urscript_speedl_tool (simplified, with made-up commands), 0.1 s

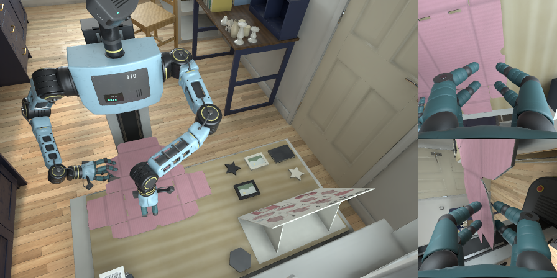R -358 1038 648, 84 38 39, -34 93 -16, 18, tips 19 -17 131, 19 17 131, -19 17 131, -19 -17 131. L -147 936 426, 0 100 0, 16 0 -99, 26, tips 18 21 131, 19 -21 131, -19 -20 131, -19 21 131. Base. Camera 1051, 6 77 63, 100 -8 0

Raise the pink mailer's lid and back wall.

right: speedl(in_tool([0.000, 0.000, 0.000, 0.00, 0.00, 0.00]), a=5)
right: rq_move(235)
right: set_thumb([0.000, 0.010, 0.000])
right: set_index([0.000, -0.011, 0.000])
right: set_middle([0.000, -0.011, 0.000])
right: set_ring([0.000, 0.011, 0.000])
left: speedl(in_tool([0.014, 0.009, 0.008, 0.05, 0.04, -0.14]), a=5)
left: rq_move(197)
left: set_thumb([0.000, 0.000, 0.000])
left: set_index([0.000, 0.000, 0.000])
left: set_middle([0.000, 0.000, 0.000])
left: set_ring([0.000, 0.000, 0.000])
set_base([0.000, 0.000, 0.00])
